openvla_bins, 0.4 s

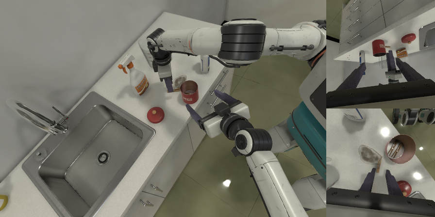R 32 -104 828, 19 49 85, 6 86 -51, 36. L 144 -28 645, -25 -41 88, -89 45 -4, 105. Camera 1554, -21 -48 -85

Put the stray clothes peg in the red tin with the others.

135 131 144 129 133 131 71 128 128 128 128 128 128 209
